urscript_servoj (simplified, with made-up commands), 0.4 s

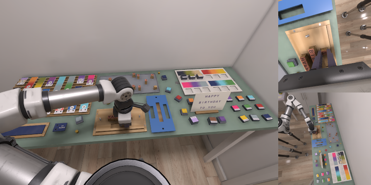R joints -65 105 95 141 85 75 -157, 547 -27 40, 1 0 -100, -99 14 -1, 16. Torso joints 581. Base. Head -13 48. Camera 247 -17 571, 65 -15 -74, -22 -98 0
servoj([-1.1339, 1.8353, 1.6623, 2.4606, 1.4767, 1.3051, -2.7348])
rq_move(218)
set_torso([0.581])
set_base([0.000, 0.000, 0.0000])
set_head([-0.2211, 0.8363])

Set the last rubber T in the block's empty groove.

servoj([-1.1344, 1.8350, 1.6619, 2.4609, 1.4767, 1.3045, -2.7340])
rq_move(183)
